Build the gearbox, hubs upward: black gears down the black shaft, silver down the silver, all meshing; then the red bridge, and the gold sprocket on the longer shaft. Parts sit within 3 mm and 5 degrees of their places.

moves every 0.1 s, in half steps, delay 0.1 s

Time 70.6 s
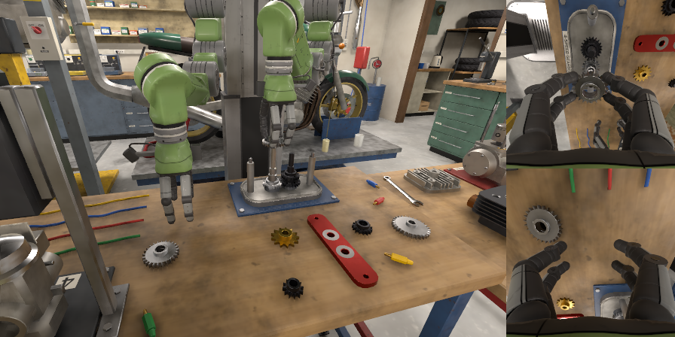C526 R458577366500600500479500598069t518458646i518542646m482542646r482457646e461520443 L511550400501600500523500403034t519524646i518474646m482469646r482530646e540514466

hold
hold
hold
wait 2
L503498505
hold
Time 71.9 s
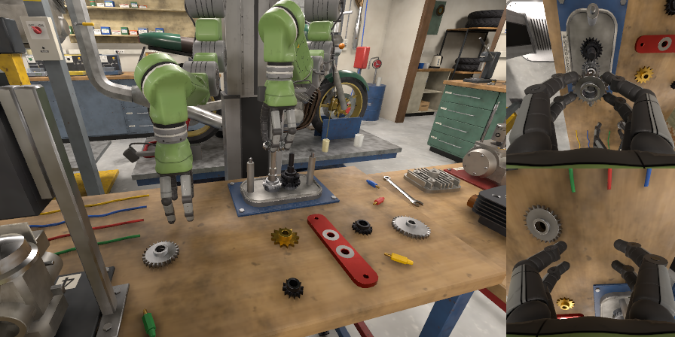C526 R458576366500600500479500598069t518458646i518542646m482542646r482457646e461520443 L511554400500600500523500403034t519524646i518474646m482469646r482530646e540517466

L502566502
L502562502
L502548502
L502532502
L501522504
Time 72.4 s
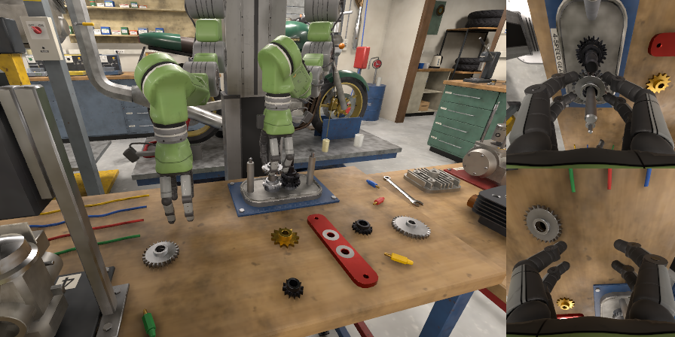C526 R458576366500600500479500598069t518458646i518542646m482542646r482457646e461520443 L511569399500600500522500402034t519524646i518474646m482469646r482530646e541525468

L501518504
L503518505
L503512505i501517495r501479494
hold
L503500505
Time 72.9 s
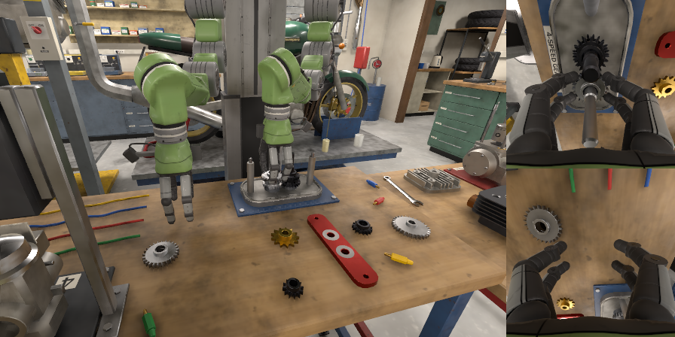C526 R458577366500600500479500598069t518458646i518542646m482542646r482457646e461520443 L511575399500600500522500403034t519524646i518475646m482469646r482530646e541527469

hold
hold
L503500505t500494499i500509498m500511498r500489498
Lt500501500i500501500m500501500r500499500
Li500499500m500499500r500501500
Lt500501500i500498500m500498500r500501500
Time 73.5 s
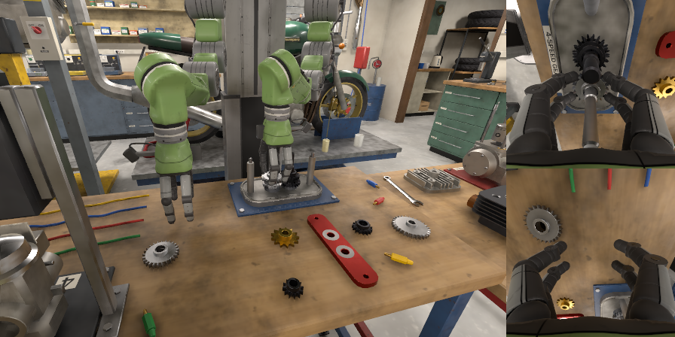C526 R458576366500600500479500598069t518458646i518542646m482542646r482457646e461520443 L511575399500600500522500402036t519526646i518474646m482468646r482532647e541527469

Lt500501500i500498500m500498500r500501500
Lt500502500i500497500m500498500r500502500
Lt500511500i500491500m500491500r500508500
Lt500512500i500491500m500490500r500509500
Lt500508500m500494500
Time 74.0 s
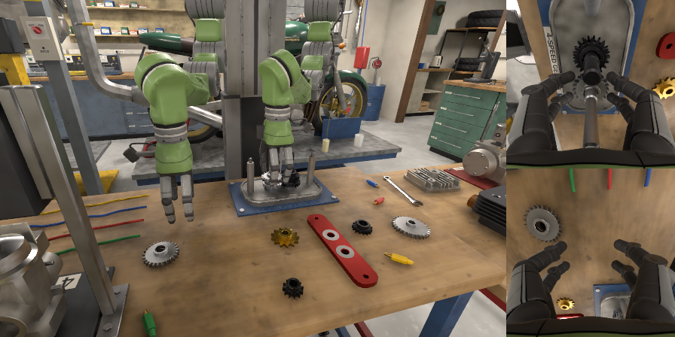C526 R459576366500600500479500598069t518458646i518542646m482542646r482457646e461520443 L511575400500600500522500403050t519533647i518467646m482462647r482537647e541527469

Li500496500m500501500r500501500
Lm500504500r500497500
hold
hold
hold
L502486502
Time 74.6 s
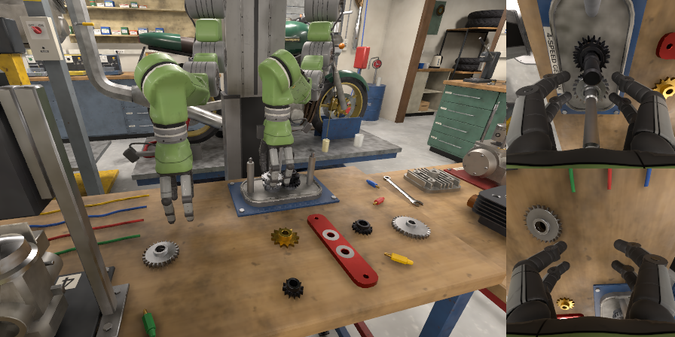C526 R458576366500600500479500598069t518458646i518542646m482542646r482457646e461520443 L511575400500600500522500403060t519538647i518462646m482461647r482539647e541527469

L502470502t499497500i500503500m500503500r500497500
L502446500t499498500
L504428501t500493499i500510499m500510499r500490499
L509414497t500499500i500501500m500501500r500499500
L516414493t500494499i500508499m500508499r500492499
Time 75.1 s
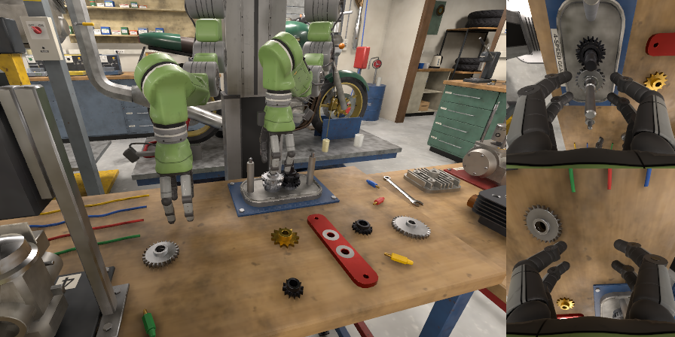C526 R458576366500600500479500598069t518458646i518542646m482542646r482457646e461520443 L512565399500600500522500403053t518535646i518466646m482465646r482535647e541523468

L534434478t500500501i500498501m500499501r500502501
L553462465r500502500
R502498502e500502498 L569494454e523466472
Re500500498 L577516447500498500500t500501500m500498500r500501500
L579530445
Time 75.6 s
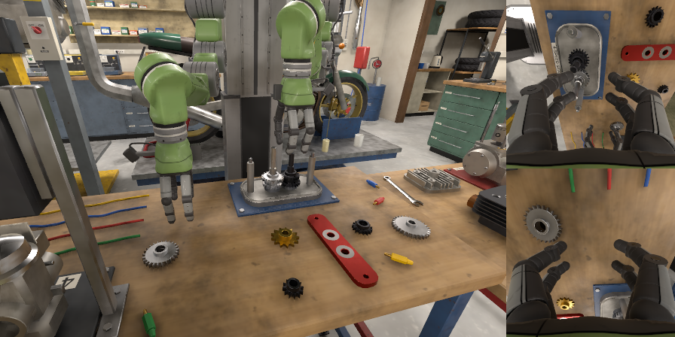C526 R458576366500600500479500598069t518458646i518542646m482542646r482457646e461520443 L522551392500600500522500402050t518533647i518467647m482467647r482533647e544511462

L578540449
L576544449
L574544448
L574544448498498500500
L574544450
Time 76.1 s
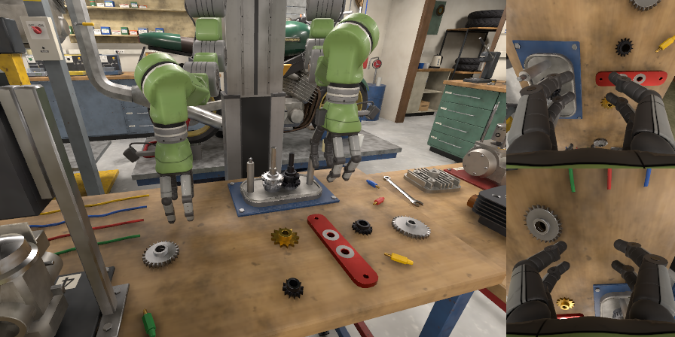C526 R458576366500600500479500598069t518458646i518542646m482542646r482457646e460520443 L542562377500600501523501403051t518534647i518467647m482466647r482534647e551512452

L569542454
L562536458
L546530470
L528524483
L511520494
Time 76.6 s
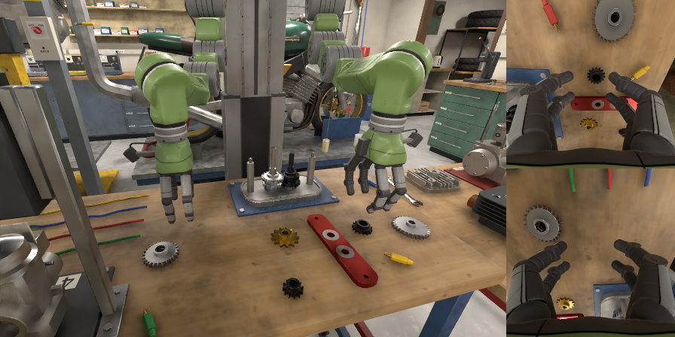C526 R459576366500600500479500598069t518458646i518542646m482542646r482457646e461520444 L559572365500600501524501403051t518534647i518467647m482466647r482534647e558510442

L504516499
L502510502
L500504502
hold
hold
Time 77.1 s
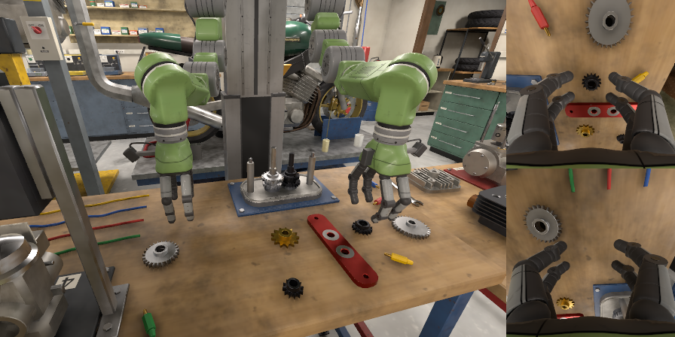C526 R458576366500600500479500598069t518458646i518542646m482542646r482457646e461520444 L561576364500600500524500403051t518534647i518467647m482466647r482534647e559510441

hold
L501498504
L501500504
L502506502500506500500
L502514498500514500500
L503524496500520500500
L502532498500522500500
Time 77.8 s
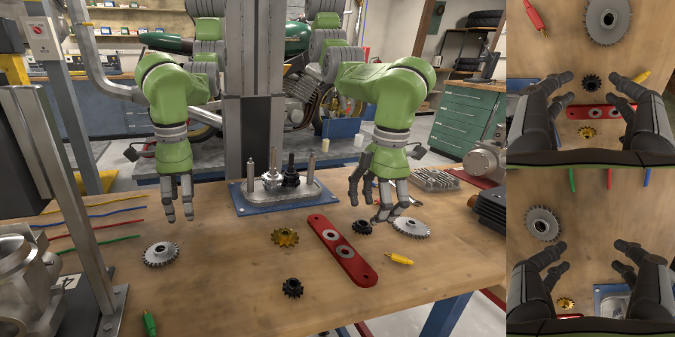C526 R459576366500600500479500598069t518458646i518542646m482542646r482457646e461520444 L561578363500600500519500402051t518534647i518467647m482466647r482534647e559510441

L502534500498516500500
L502532502
L502524502
L502516502
hold
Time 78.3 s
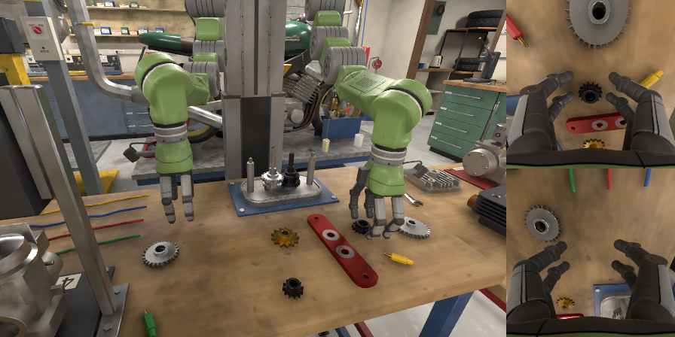C526 R459576366500600500479500598069t518458646i518542646m482542646r482457646e461520444 L561587363500600500508500400051t518534647i518467647m482466647r482534647e559511439

L501504504m500501500
Lr500501500
Lt500497500i500503500m500503500r500497500
Lt500491500i500509500m500509500r500492500
L501504504500500500500t500488500i500512500m500512500r500488500
Lt500489500i500512500m500512500r500488500
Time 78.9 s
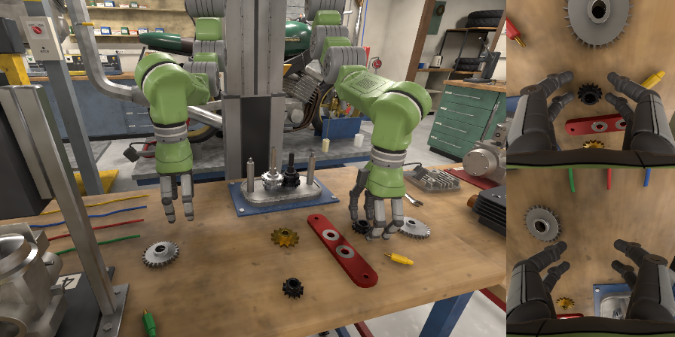C526 R458576366500600500479500598069t518458646i518542646m482542646r482457646e461520443 L561587362500600500508500400046t518530647i518468647m482467647r482531647e559510439

Lt500494500i500505500m500510500r500495500
Lt500497500i500505500m500500499r500501500
Lt500497499i500504499m500507498r500494498
Lt500494497i500510496m500512496r500487496
Lt500490496i500514494m500519495r500481494
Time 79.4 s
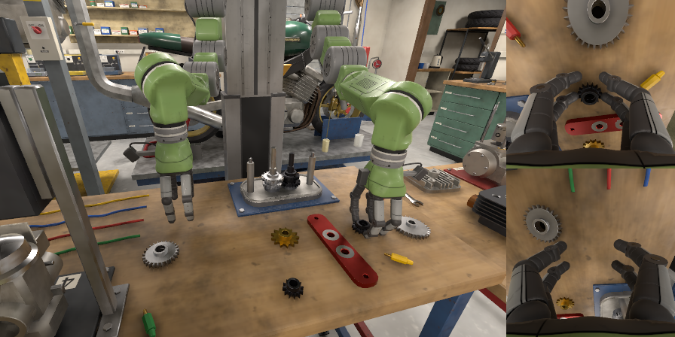C526 R458576366500600500479500598069t518458646i518542646m482542646r482457646e461520443 L561587362500600500508500400023t518519647i518480647m482473647r482525647e559510439

hold
Li500506498m500518495
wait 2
Lt500501500i500499501m500517495r500483495
Li500498501m500516496r500484496
Lt500502501r500485496
Lt500501500r500484495
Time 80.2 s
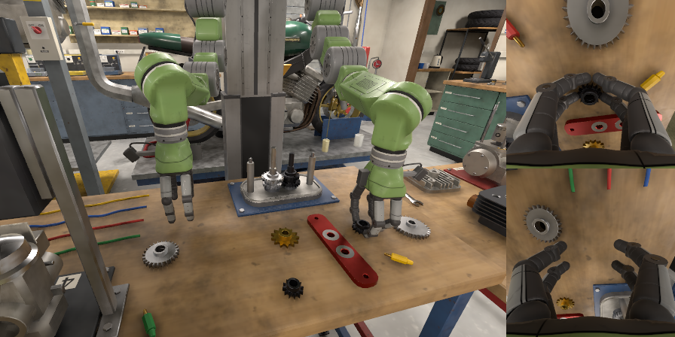C526 R458576366500600500479500598069t518458646i518542646m482542646r482457646e460520443 L561587362500600500508500400003t518511643i518492642m482474646r482524646e559510439

L501502506t500499500i500501500m500517495r500483495
L499492508
L496478509
L487454518500498500500
L476438532500496500500t500509504i500488505m500508501r500495501
L461438550500494500500m500509501r500494501
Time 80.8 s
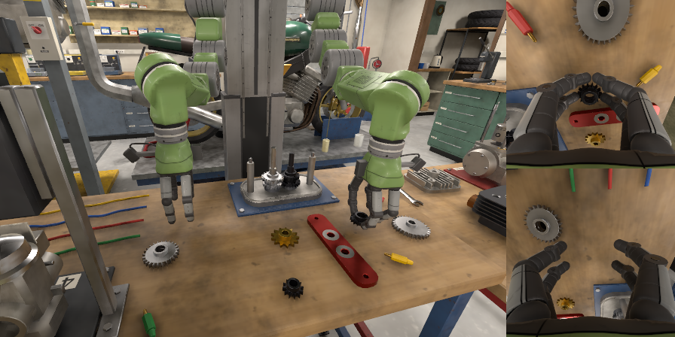C526 R459577366500600500479500598069t518458646i518542646m482542646r482457646e460520443 L559581365500600500509500400001t518510643i518493642m482474646r482524647e559512441

L450442562500494500500m500511500r500492500
L445446567502494500500m500512498r500490498
L443446569502492500500t500501500i500499500m500513497r500489497
L443448567502492500500m500513496r500487496
L443450567502492500500m500514496r500486496
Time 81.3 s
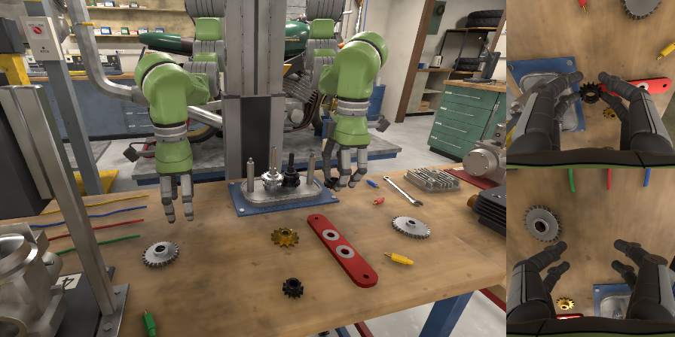C526 R458576366500600500479500598069t518458646i518542646m482542646r482457646e460520443 L546566381500600499515499401021t518518647i518481647m482476649r482525649e553517456

L441450569504492501500m500515495r500485495
L441454571504492501500m500516495r500484495
L443464569502492500500m500517494r500483494
L450476562502492500500m500518494r500482494
L463488546m500519493r500481493
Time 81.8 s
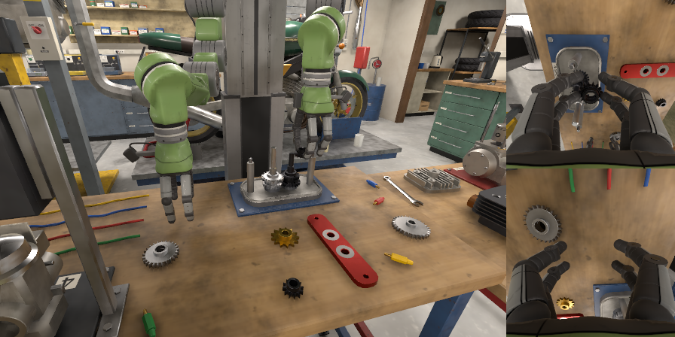C526 R458576366500600500479500598069t518458646i518542646m482542646r482457646e461520443 L530555398500600499522499403021t518519647i518481647m482476648r482525648e549516469

L476496530m500520493r500480493
L489504514502498500500m500521492r500479492
L497506506r500478492
L500504502m500522491r500477491
Lm500523491r500477491
